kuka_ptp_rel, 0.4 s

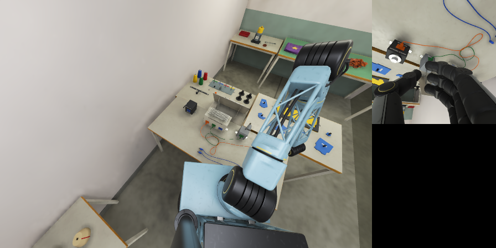R joints 24 55 -32 132 -70 -52 -66, 446 -327 310, 45 11 -89, -10 99 8, 14, tips 0 -43 176, 30 -10 165, 0 -6 166, -30 -12 165. Torso joints 875. Base. Camera 9 209 1212, 53 5 -85, 9 -100 0

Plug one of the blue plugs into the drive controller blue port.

PTP_REL {A1 -8.06, A2 3.16, A3 0.87, A4 3.94, A5 3.45, A6 -2.24, A7 -20.80}
GRIP(12.9)
SET_index({index_x 0.0, index_y -4.4, index_z -9.2})
SET_ring({ring_x 0.0, ring_y -4.4, ring_z -8.8})
